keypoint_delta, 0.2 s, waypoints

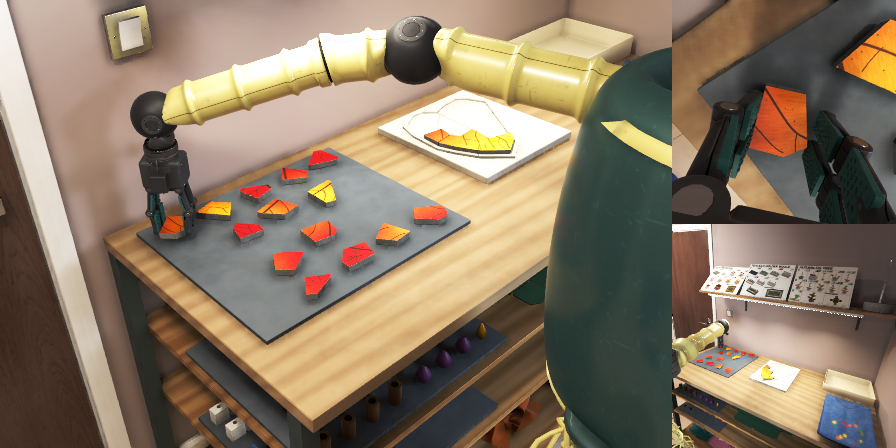R -346 811 1227, 0 100 0, 100 0 -9, 49. Base. Camera 855, -2 56 83, 100 3 0

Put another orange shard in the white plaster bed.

R553460534507500499490500500 B500500500
